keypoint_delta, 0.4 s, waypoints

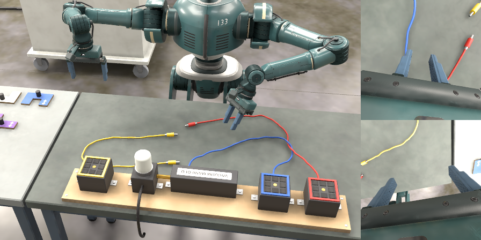R -349 930 1330, 0 100 0, -99 0 14, 110. L 166 1099 1249, -39 89 -24, -53 -1 85, 36. Base. Camera 1185, -1 65 76, 100 2 0

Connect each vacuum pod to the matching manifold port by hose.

R500500500 L393537583500498532475499520 B500500500
